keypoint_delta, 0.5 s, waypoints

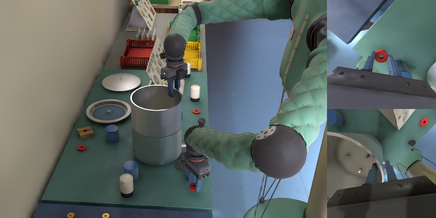R 45 818 1485, 0 100 0, 70 0 71, 24. L 116 1015 1145, 0 100 0, -51 0 86, 34. Base. Camera 1058, 0 52 86, 100 0 0

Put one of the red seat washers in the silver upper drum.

R537467566499500499506499504 L466377546520499472481499529 B500500500
